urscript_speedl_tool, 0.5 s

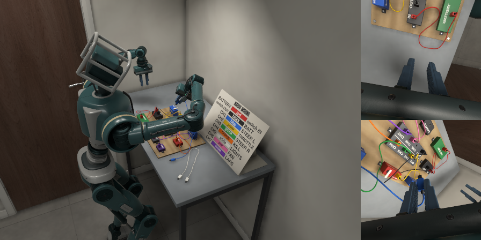R -15 881 1462, -46 80 39, -87 -49 -1, 13. L -235 903 1716, 4 99 -10, -91 -1 -43, 25. Base. Camera 1109, 0 57 82, 100 1 0

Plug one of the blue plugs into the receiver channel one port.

speedl(in_tool([-0.024, 0.027, 0.242, 0.31, -0.23, -0.98]), a=5) # right
rq_move(254) # right
speedl(in_tool([0.000, 0.000, 0.000, 0.00, 0.00, 0.00]), a=5) # left
rq_move(198) # left
set_base([0.000, 0.000, 0.000])
